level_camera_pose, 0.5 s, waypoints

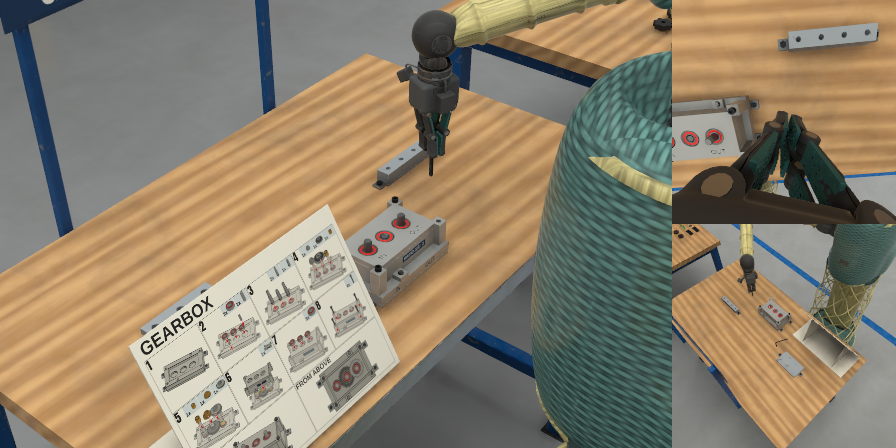R 160 1078 1678, 0 100 0, 88 0 48, 4. Base. Camera 1242, -1 60 80, 100 2 0
R540769669500600500588500548004 B500500500

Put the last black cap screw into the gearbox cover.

R539771645500600500532500595000
